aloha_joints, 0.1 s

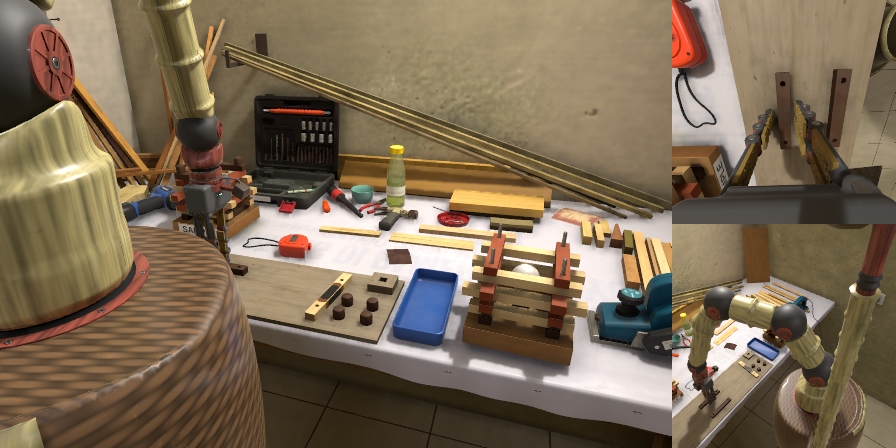R joints -2 33 42 86 0 20 -70, 567 20 32, 1 0 -100, -95 31 -1, 33. Torso joints 415. Base. Camera -325 -288 503, 92 6 -40, 5 -100 -3
[-0.036, 0.568, 0.725, 1.495, -0.003, 0.344, -1.219, 0.25, 0.415, 0.000, 0.000, 0.000]

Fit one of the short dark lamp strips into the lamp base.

[-0.036, 0.570, 0.724, 1.493, -0.006, 0.346, -1.216, 0.00, 0.415, 0.000, 0.000, 0.000]
